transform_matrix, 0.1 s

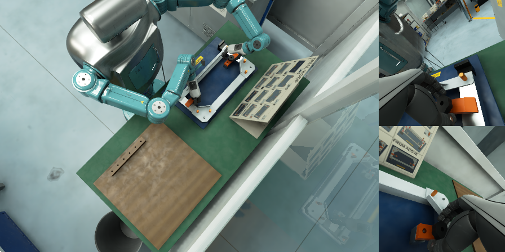R 408 50 75, 0 0 -100, 76 -64 0, 43, tips 15 18 124, 21 75 125, 4 76 126. L 451 357 77, 0 0 -100, 92 38 0, 42, tips 15 -18 124, 21 -76 126, 4 -76 125. Base. Camera 618 -323 1201, -12 19 -97, 83 56 0
right matrix: 0.645 0.764 -0.001 0.408 0.764 -0.645 -0.002 0.050 -0.003 0.000 -1.000 0.075; gripper: 0.043; thumb: 0.015 0.018 0.124; index: 0.021 0.075 0.125; middle: 0.004 0.076 0.126
left matrix: -0.381 0.924 0.001 0.451 0.924 0.381 0.004 0.357 0.003 0.003 -1.000 0.077; gripper: 0.042; thumb: 0.015 -0.018 0.124; index: 0.021 -0.076 0.126; middle: 0.004 -0.076 0.125
base: 0.000 0.000 0.000

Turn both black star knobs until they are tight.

right matrix: 0.242 0.970 0.001 0.407 0.970 -0.242 -0.003 0.049 -0.003 0.002 -1.000 0.075; thumb: 0.015 0.017 0.124
left matrix: -0.750 0.661 0.002 0.449 0.661 0.750 0.002 0.356 -0.001 0.003 -1.000 0.077
